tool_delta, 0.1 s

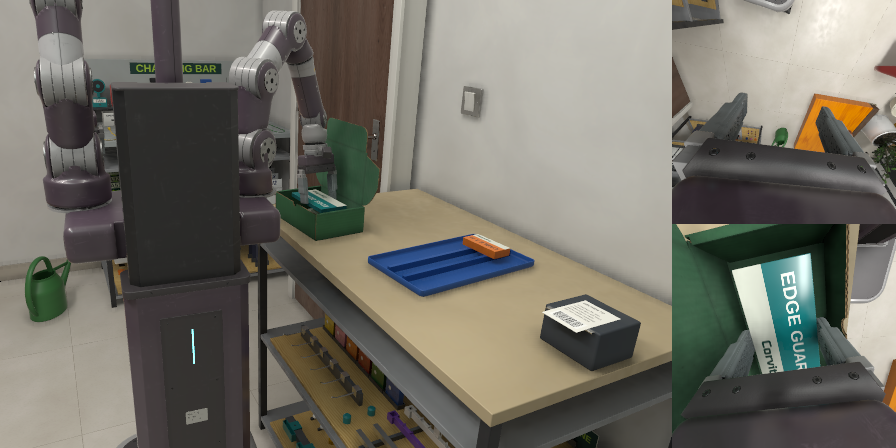R -30 464 1510, 10 98 -16, -84 0 -54, 84. L -644 350 1381, -8 99 12, -89 -1 -45, 94. Base. Camera 544, 1 34 94, 100 -4 0

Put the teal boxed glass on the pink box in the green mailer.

R494500532501499500497 L501500500 B500500500
